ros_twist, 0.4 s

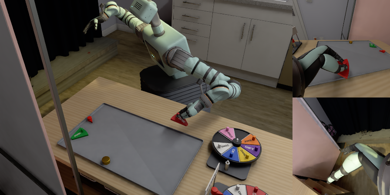R 470 -287 211, 61 68 -42, 58 -74 -34, 81, tips 13 -10 103, 18 89 104, 3 90 105. L 320 575 110, 48 -60 -64, -76 -65 4, 1, tips 13 -30 104, 13 -49 105, 5 -38 53. Base. Camera 824 1358 881, -33 -74 -59, -91 42 -2

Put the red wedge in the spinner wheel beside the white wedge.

right_twist: {linear: {x: 0.000, y: 0.000, z: 0.000}, angular: {x: 0.00, y: 0.00, z: 0.00}}
right_gripper: {position: 0.081}
right_thumb: {thumb_x: 0.000, thumb_y: 0.000, thumb_z: 0.000}
right_index: {index_x: 0.000, index_y: 0.000, index_z: 0.000}
right_middle: {middle_x: 0.000, middle_y: 0.000, middle_z: 0.000}
left_twist: {linear: {x: -0.144, y: 0.177, z: 0.011}, angular: {x: -0.05, y: -0.04, z: 0.57}}
left_gripper: {position: 0.000}
left_thumb: {thumb_x: 0.000, thumb_y: 0.000, thumb_z: 0.000}
left_index: {index_x: 0.000, index_y: 0.000, index_z: 0.000}
left_middle: {middle_x: 0.000, middle_y: 0.000, middle_z: 0.000}
cmd_vel: {linear: {x: 0.000, y: 0.000}, angular: {z: 0.000}}
